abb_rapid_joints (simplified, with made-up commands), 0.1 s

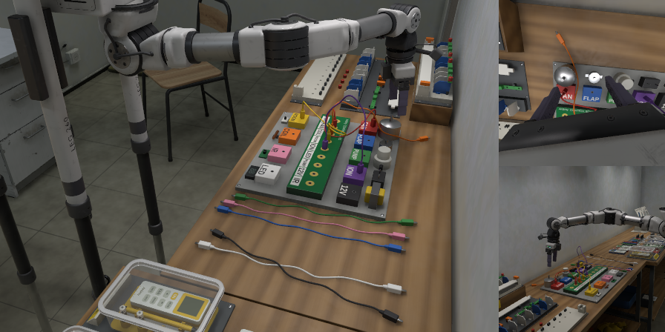R joints 9 98 -96 68 -85 83 43, 838 278 137, 11 4 -99, 28 -96 -1, 84. Torso joints 642. Base. Camera 799 -908 677, -25 80 -55, 95 30 0
MoveAbsJ [8.8,98.1,-95.7,68.3,-84.6,82.6,43.2], v10, fine, tool0;
g_MoveTo 84.3;
Set_torso [642.0];
Set_base [0.0,0.0,0.0];

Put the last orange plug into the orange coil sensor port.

MoveAbsJ [12.1,97.5,-95.8,73.1,-92.0,71.3,38.4], v200, fine, tool0;
